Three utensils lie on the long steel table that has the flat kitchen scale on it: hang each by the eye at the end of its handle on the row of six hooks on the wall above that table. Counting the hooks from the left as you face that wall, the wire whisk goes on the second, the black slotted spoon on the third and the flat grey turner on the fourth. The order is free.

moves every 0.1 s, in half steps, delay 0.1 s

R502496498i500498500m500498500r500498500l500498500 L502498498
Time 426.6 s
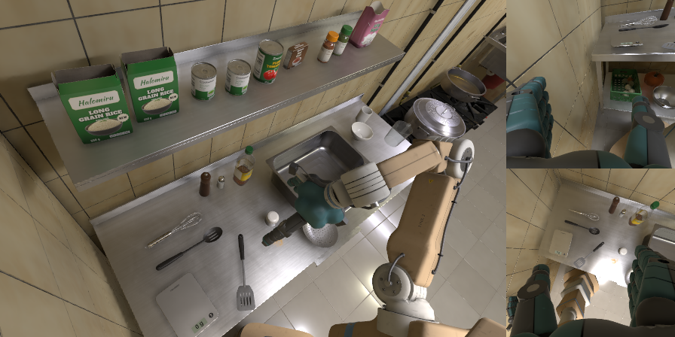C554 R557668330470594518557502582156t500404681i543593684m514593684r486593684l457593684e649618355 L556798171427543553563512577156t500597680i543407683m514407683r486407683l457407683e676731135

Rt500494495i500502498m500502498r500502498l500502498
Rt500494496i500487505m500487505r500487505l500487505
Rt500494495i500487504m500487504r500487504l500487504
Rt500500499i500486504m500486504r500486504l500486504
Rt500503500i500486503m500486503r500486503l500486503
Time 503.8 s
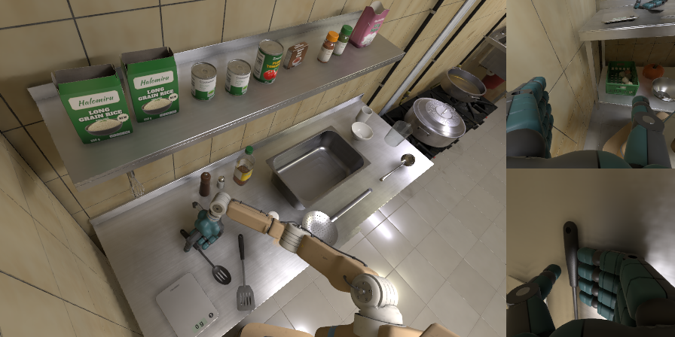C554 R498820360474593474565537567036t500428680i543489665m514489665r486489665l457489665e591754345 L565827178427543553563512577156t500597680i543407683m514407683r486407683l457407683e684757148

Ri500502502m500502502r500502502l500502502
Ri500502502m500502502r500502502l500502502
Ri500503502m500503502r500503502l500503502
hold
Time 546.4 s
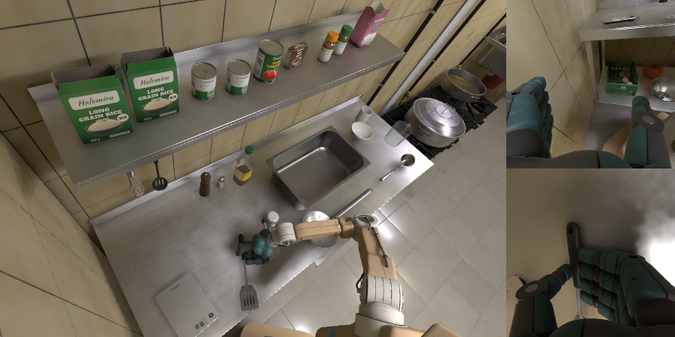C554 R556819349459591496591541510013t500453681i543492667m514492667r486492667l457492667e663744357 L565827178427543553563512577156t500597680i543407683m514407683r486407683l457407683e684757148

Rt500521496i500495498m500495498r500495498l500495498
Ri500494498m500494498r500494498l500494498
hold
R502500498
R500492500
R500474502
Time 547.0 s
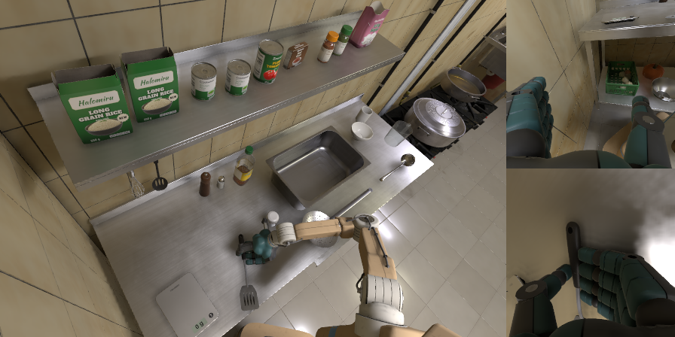C554 R556819349459591496591541509012t500452681i543490667m514490667r486490667l457490667e663743357 L566827178427543553563512577156t500597680i543407683m514407683r486407683l457407683e684757148

R496450503
R489430506502498502500
R474420515503494504500
R453422530505490505500
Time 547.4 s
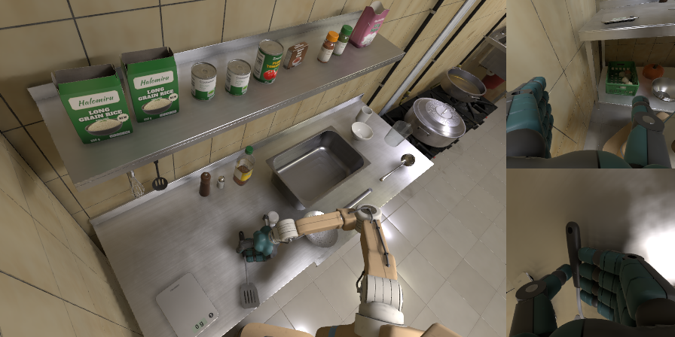C554 R554808351459591497590541511012t500452681i543490668m514490668r486490668l457490668e659725367 L566827178427543553563512577156t500597680i543407683m514407683r486407683l457407683e684757148

R435428543507486507500
R428434547508486509500
R426436549506486511500
R426434547506484511500
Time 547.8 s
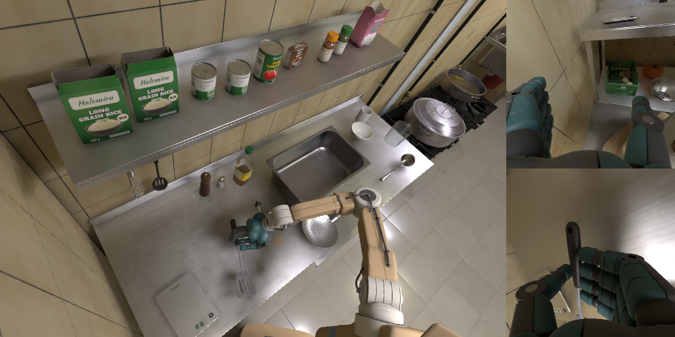C554 R540793360455589497587545522012t500452681i543490668m514490668r486490668l457490668e649716372 L565827178427543553563512577156t500597680i543407683m514407683r486407683l457407683e684757148

R427432545507484513500
R431428544507484513500
R436424545507484515500
R438424547505484515500
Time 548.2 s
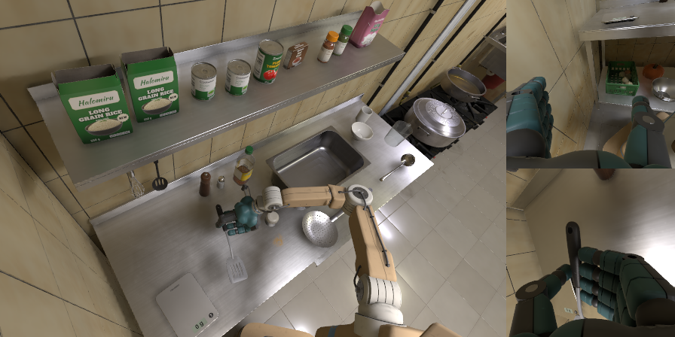C554 R524778371448585494579551534012t500452681i543490668m514490668r486490668l457490668e640716373 L565827178427543553563512577156t500597680i543407683m514407683r486407683l457407683e684757148

R441424550503486518500
R441424552503486518500
R445420550503484518500
R449412539505484517500
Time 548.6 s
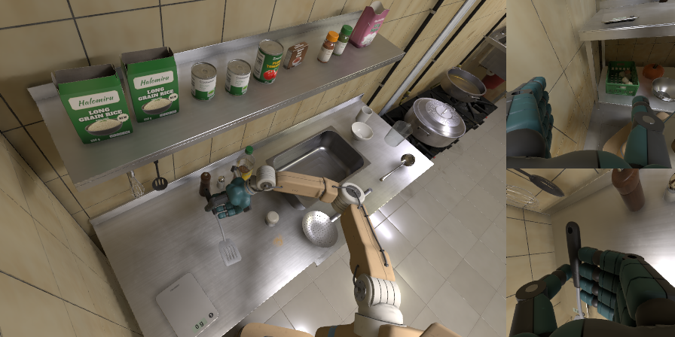C554 R512764380441580490570557543012t500452681i543490668m514490668r486490668l457490668e632716373 L565827178427543553563512577156t500597680i543407683m514407683r486407683l457407683e684757148

R457404531510486518500
R466398523511488516500
R472394522511488514500
R475392519509488515500
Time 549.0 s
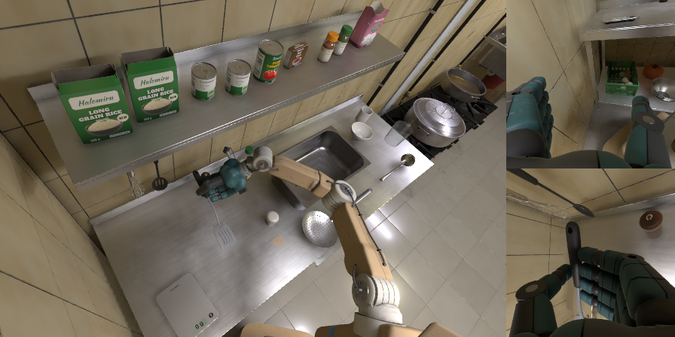C554 R502745388433573486557562554012t500452681i543490668m514490668r486490668l457490668e623713373 L565827178427543553563512577156t500597680i543407683m514407683r486407683l457407683e684757148

R476392521509490517500
R479394527511490514500
R478400533511492512500
R473414540508494511500
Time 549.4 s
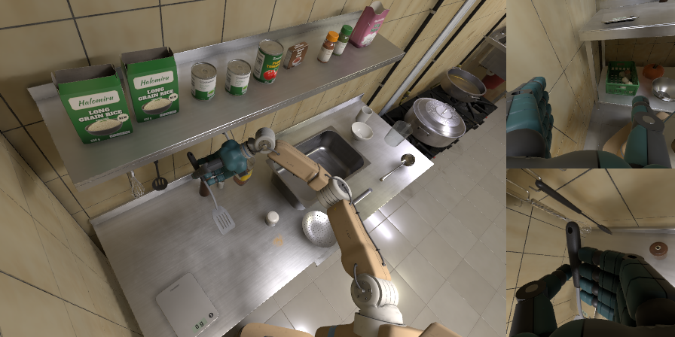C554 R496720395427566485544563564012t500452681i543490668m514490668r486490668l457490668e612706373 L565827178427543553563512577156t500597680i543407683m514407683r486407683l457407683e684757148

R470432543504496509500
R469458539
R471482528500498502500
R479494516
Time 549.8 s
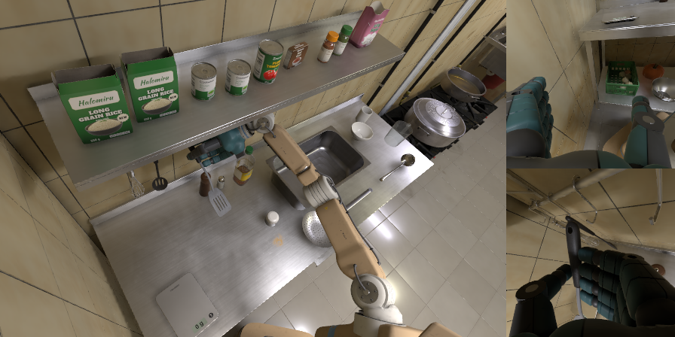C554 R489708404424563483538564567012t500452681i543490668m514490668r486490668l457490668e596702368 L565827178427543553563512577156t500597680i543407683m514407683r486407683l457407683e684757148

R489498508
R500498502502502498500
hold
hold
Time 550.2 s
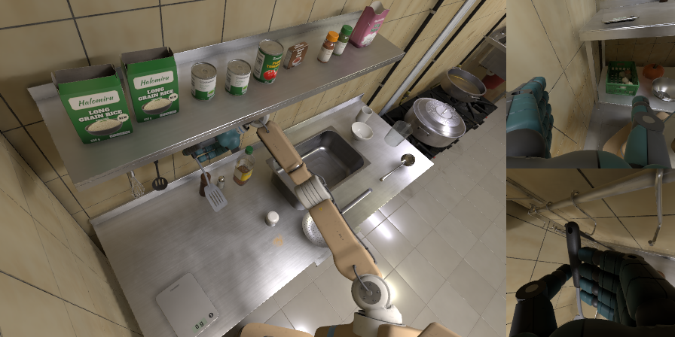C554 R487708405425564482538564567012t500452681i543490668m514490668r486490668l457490668e592701367 L565827178427543553563512577156t500597680i543407683m514407683r486407683l457407683e684757148

hold
R501496496
hold
hold
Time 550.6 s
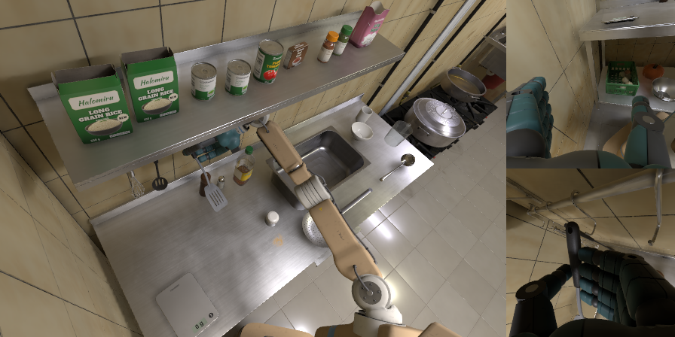C554 R486708405425564483539563567012t500452681i543490668m514490668r486490668l457490668e592701367 L565827178427543553563512577156t500597680i543407683m514407683r486407683l457407683e684757148

hold
R507494495
hold
hold
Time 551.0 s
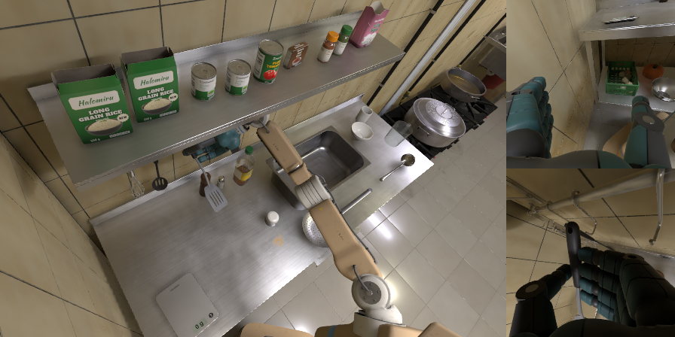C554 R487708405425564483539563567012t500452681i543490668m514490668r486490668l457490668e592701367 L565827178427543553563512577156t500597680i543407683m514407683r486407683l457407683e684757148

hold
hold
R506496497499502496500
R510494498498504492500
R512494498498506490500
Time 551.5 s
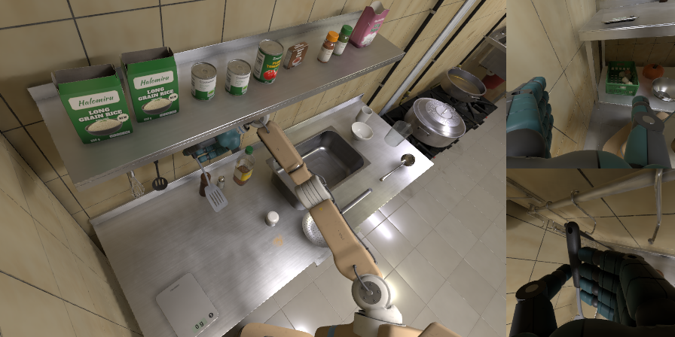C554 R487708405426565483540563567012t500452681i543490668m514490668r486490668l457490668e592701367 L565827178427543553563512577156t500597680i543407683m514407683r486407683l457407683e684757148

R511496496498508488500
R509496496498508488500
R510496498497506486500
R508496498498504488500
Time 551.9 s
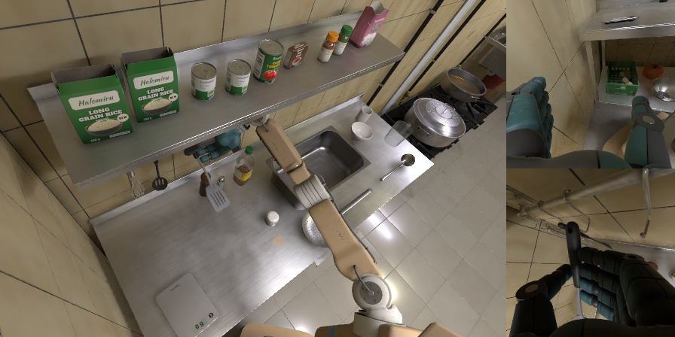C554 R489708406431571486549560563012t500452681i543490668m514490668r486490668l457490668e589698365 L565827178427543553563512577156t500597680i543407683m514407683r486407683l457407683e684757148

R507494496498504492500
hold
hold
hold
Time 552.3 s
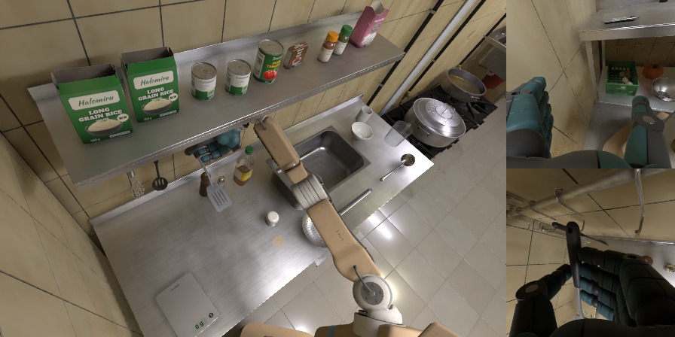C554 R490708406434574487554558561012t500452681i543490668m514490668r486490668l457490668e587697365 L565827178427543553563512577156t500597680i543407683m514407683r486407683l457407683e684757148

hold
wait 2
R503496495
R501498496
R501498496
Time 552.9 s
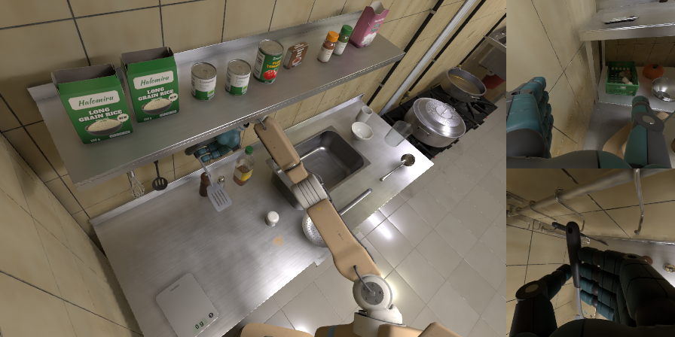C554 R490708406434574487554558561012t500452681i543490668m514490668r486490668l457490668e587697365 L565827178427543553563512577156t500597680i543407683m514407683r486407683l457407683e684757148

R499498494
R498498492
R498500492
R499500494
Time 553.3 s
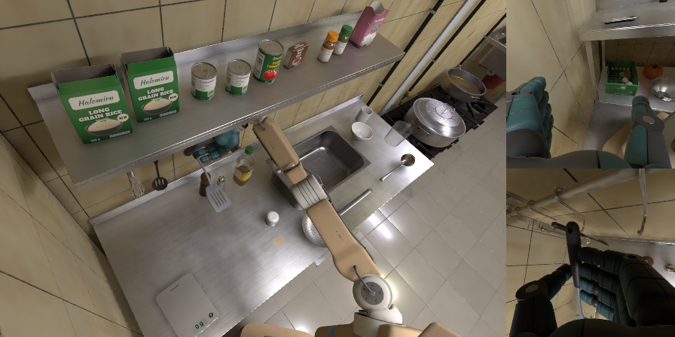C554 R489709405434574487554558561012t500452681i543490668m514490668r486490668l457490668e587697364 L565827178427543553563512577156t500597680i543407683m514407683r486407683l457407683e684757148

R499500494
R499500494
R501500496502502498500
R503500495505502495500
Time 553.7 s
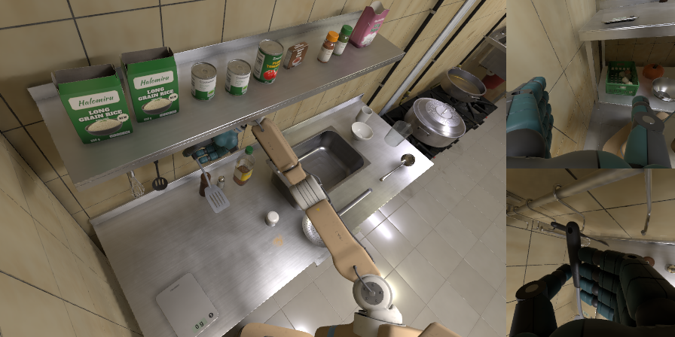C554 R488710405435575487554558561012t500452681i543490668m514490668r486490668l457490668e586698364 L565827178427543553563512577156t500597680i543407683m514407683r486407683l457407683e684757148

R503500495505502495500
R503502495503504495500
R504502497503504495500
R504502497505502493500
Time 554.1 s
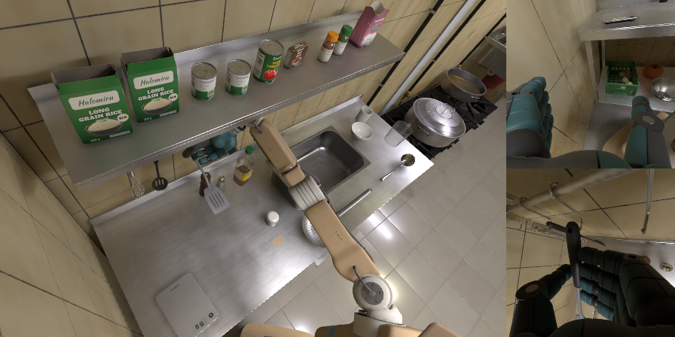C554 R488712405438578492558553562012t500452681i543490668m514490668r486490668l457490668e585698364 L565827178427543553563512577156t500597680i543407683m514407683r486407683l457407683e684757148

R502500498
R501500496504502497500
R502502498504502499500
R502502500504502499500
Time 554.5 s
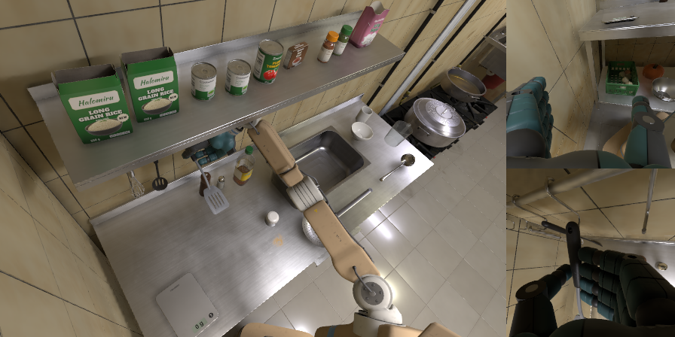C554 R488713405440580494560550563012t500452681i543490668m514490668r486490668l457490668e584698363 L565827178427543553563512577156t500597680i543407683m514407683r486407683l457407683e684757148

R502500498
R503498495502500498500
hold
hold
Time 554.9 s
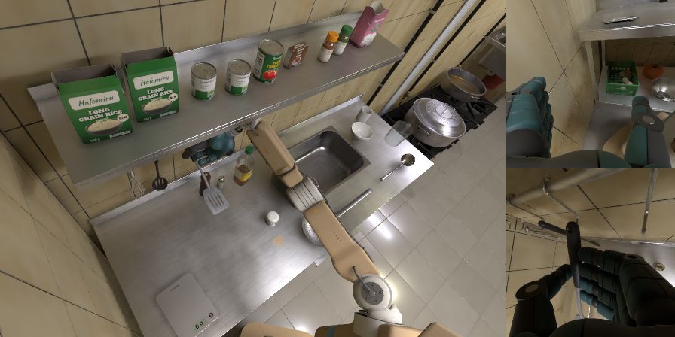C554 R488714406441580496561548563012t500452681i543490668m514490668r486490668l457490668e584699363 L565827178427543553563512577156t500597680i543407683m514407683r486407683l457407683e684757148

hold
R502502500507502507500
R498510502514502511500
R499516504519500515500
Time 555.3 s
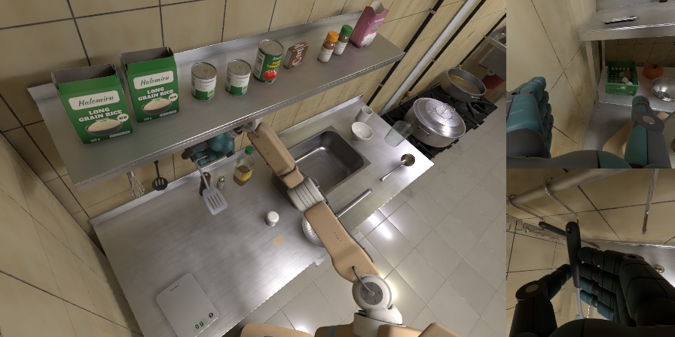C554 R487715406438579500560547565012t500452681i543490668m514490668r486490668l457490668e586701364 L565827178427543553563512577156t500597680i543407683m514407683r486407683l457407683e684757148

R499514504522500516500
R497516505522500518500i500499498m500499498r500499498l500499498
R495516505522500518500i500498497m500498497r500498497l500498497
R495514507522498518500i500498496m500498496r500497496l500498496
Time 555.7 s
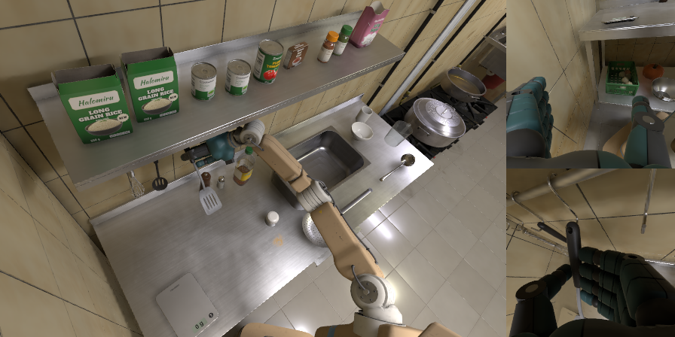C554 R486719409429570512555543572013t500453681i543491668m514491668r486491668l457491668e597709368 L565827178427543553563512577156t500597680i543407683m514407683r486407683l457407683e684757148

R494512509522500518500i500495495m500495495r500495495l500495495
R494512509522500518500i500493495m500493495r500493495l500493495
R492512510522500518500i500492496m500492496r500492496l500492496
R492510512524500518500
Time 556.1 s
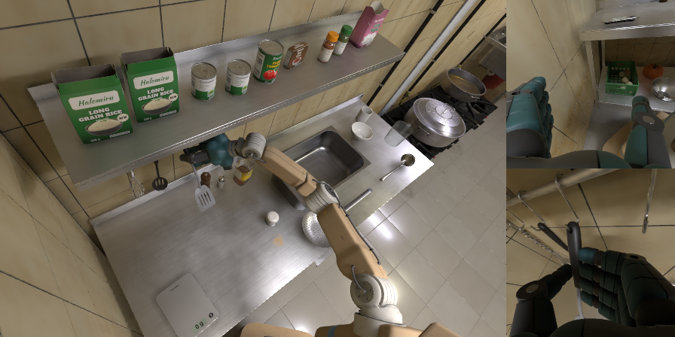C554 R483722412420555524549536580011t500453681i543491666m514491666r486491666l457490666e608716371 L565827178427543553563512577156t500597680i543407683m514407683r486407683l457407683e684757148

R492510512524500518500
R492508512522500518500
R490506512522500518500
R491506514524500518500
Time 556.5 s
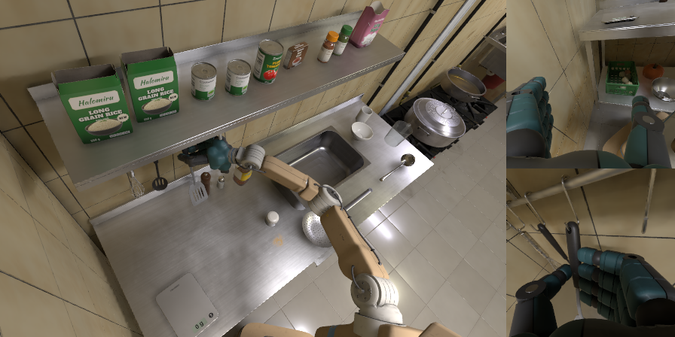C554 R481725415414539532544527586011t500452681i543489666m514489666r486489666l457489666e613722370 L565827178427543553563512577156t500597680i543407683m514407683r486407683l457407683e684757148

R491504514524502518500
R491502514522502518500
R489500516522500518500
R489500516524500518500
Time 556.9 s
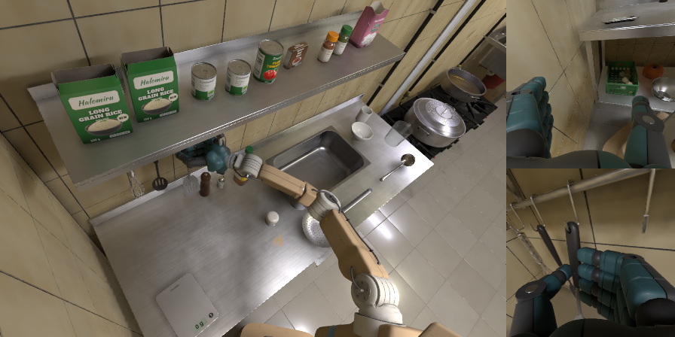C554 R478726419410524537542518589011t500452681i543489665m514489666r486489666l457489665e614727369 L565827178427543553563512577156t500597680i543407683m514407683r486407683l457407683e684757148

R491500516522502518500
R494498511517502515500
R495498507512502510500
hold
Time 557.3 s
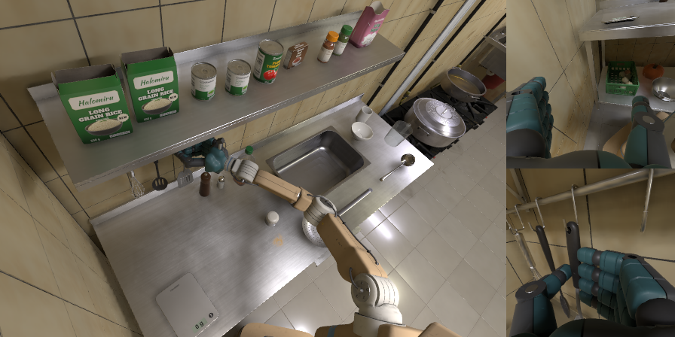C554 R475727423409507540540508591011t500452681i543489665m514489665r486489665l457489665e612734366 L565827178427543553563512577156t500597680i543407683m514407683r486407683l457407683e684757148

hold
R503494495500500502500
hold
R504496497
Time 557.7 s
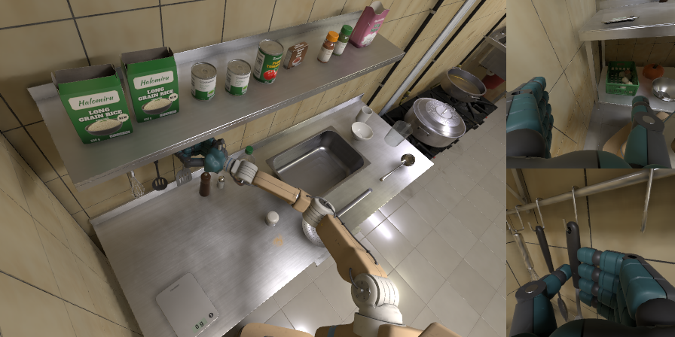C554 R475727423409506540540508591011t500452681i543489665m514489665r486489665l457489665e611735365 L565827178427543553563512577156t500597680i543407683m514407683r486407683l457407683e684757148

hold
Rt500493500i500501501m500501501r500501501l500501501
Rt500478500
Rt500478499i500502502m500502502r500502502l500502502
Rt500478498
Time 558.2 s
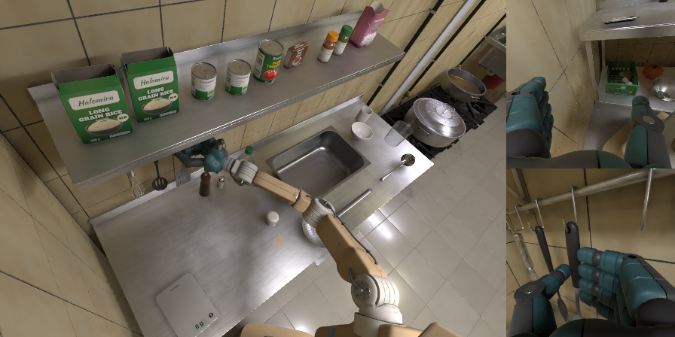C554 R475727423409506540540508591022t500442681i543490666m514490666r486490666l457490666e611735365 L565827178427543553563512577156t500597680i543407683m514407683r486407683l457407683e684757148

Rt500484498i500501500m500501500r500501500l500501500
Rt500493499i500499499m500499499r500499499l500499499
Rt500499500
hold
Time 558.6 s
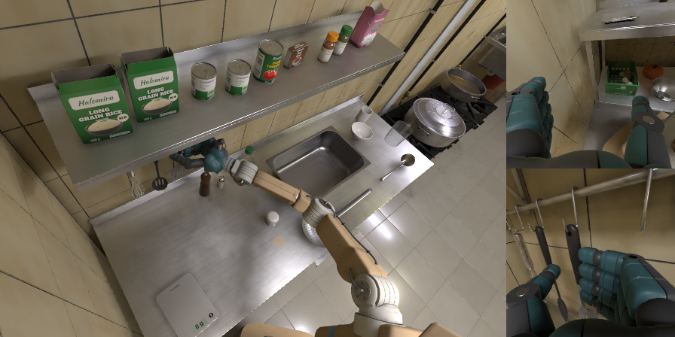C554 R475727423409506540540508591039t500426680i543490666m514490666r486490666l457490666e611735365 L565827178427543553563512577156t500597680i543407683m514407683r486407683l457407683e684757148

Rt500502501
hold
hold
Rt500501500
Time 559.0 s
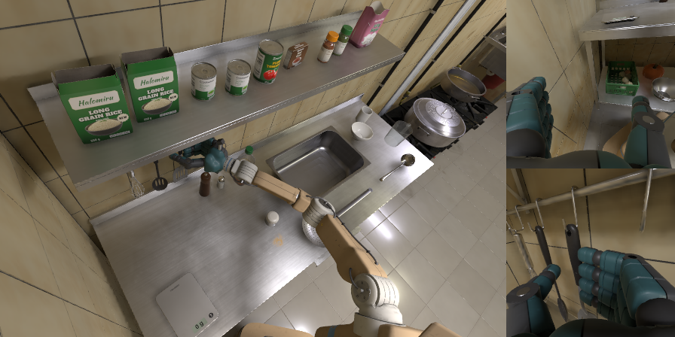C554 R475727423409506540540508591037t500427680i543490666m514490666r486490666l457490666e611735365 L565827178427543553563512577156t500597680i543407683m514407683r486407683l457407683e684757148

hold
hold
R520494488501500494500
R539494480499500486500
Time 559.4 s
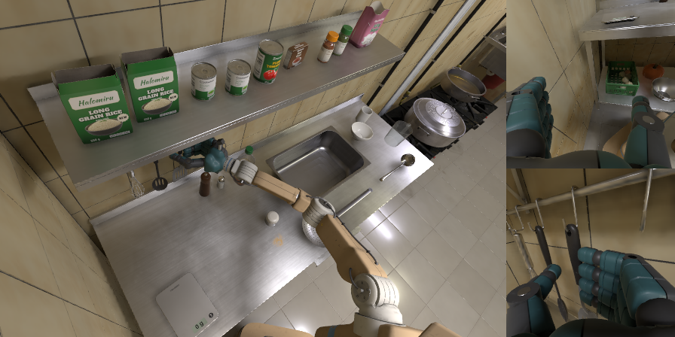C554 R475727423409506540540508591036t500428681i543490666m514490666r486490666l457490666e611735365 L565827178427543553563512577156t500597680i543407683m514407683r486407683l457407683e684757148

R555496469498500480500
R563500459495498476500
R569508448495498474500
R572514441495498474500
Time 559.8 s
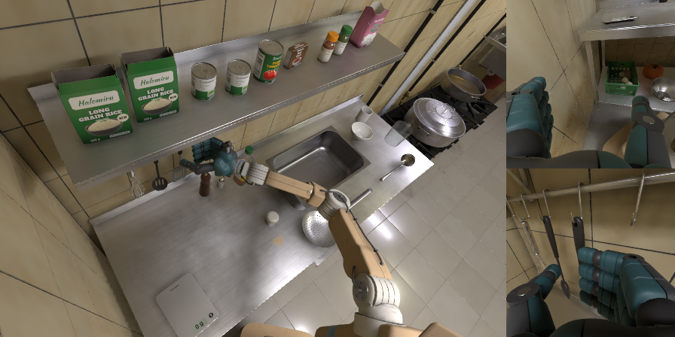C554 R487728417411520540542504591036t500428681i543490666m514490666r486490666l457490666e624726370 L565827178427543553563512577156t500597680i543407683m514407683r486407683l457407683e684757148

R566518440497500474500
R556518442496500478500
R543516451497498482500
R531512463497498486500
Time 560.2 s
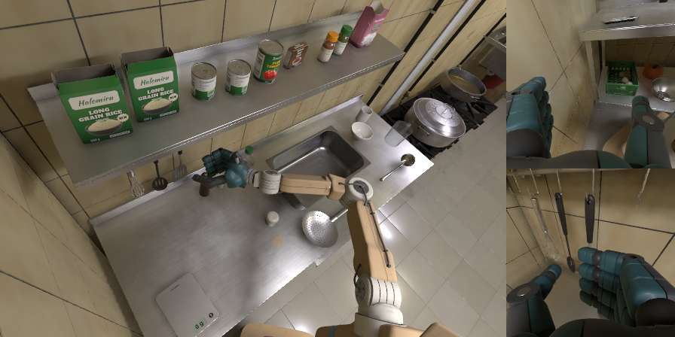C554 R500732405415535540542499591036t500428681i543490666m514490666r486490666l457490666e637707374 L565827178427543553563512577156t500597680i543407683m514407683r486407683l457407683e684757148

R522508475498498490500
R515504485499500494500
R508498490
hold
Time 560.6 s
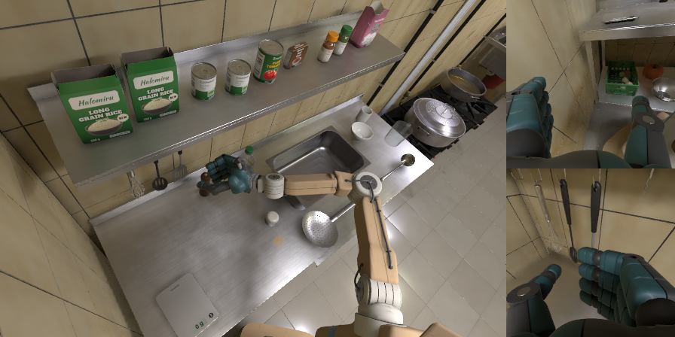C554 R504734401417540539542498591036t500428681i543490666m514490666r486490666l457490666e640696374 L565827178427543553563512577156t500597680i543407683m514407683r486407683l457407683e684757148

hold
hold
R504496497
hold
hold
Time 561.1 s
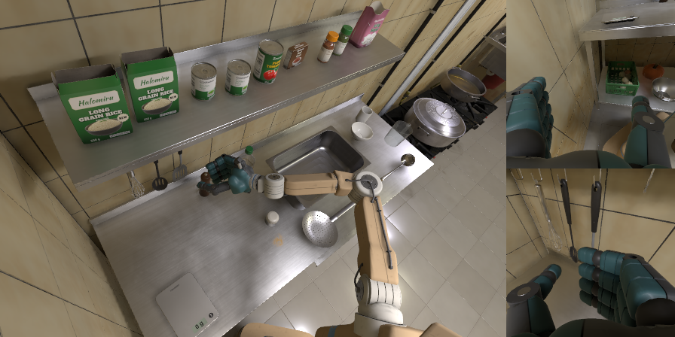C554 R504734401417540539542498591036t500428681i543490666m514490666r486490666l457490666e640695374 L565827178427543553563512577156t500597680i543407683m514407683r486407683l457407683e684757148

hold
hold
hold
hold
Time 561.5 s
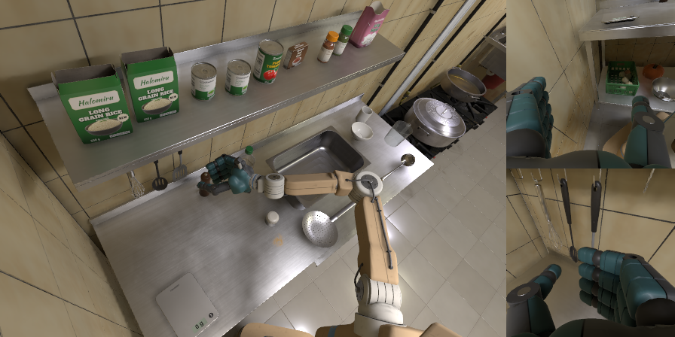C554 R504734401417540539542498591036t500428681i543490666m514490666r486490666l457490666e640695374 L565827178427543553563512577156t500597680i543407683m514407683r486407683l457407683e684757148

hold
hold
hold
hold
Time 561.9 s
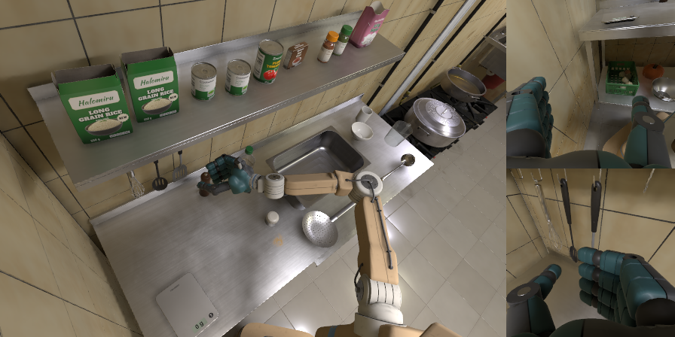C554 R504734401417540539542498591036t500428681i543490666m514490666r486490666l457490666e640695374 L565827178427543553563512577156t500597680i543407683m514407683r486407683l457407683e684757148

done
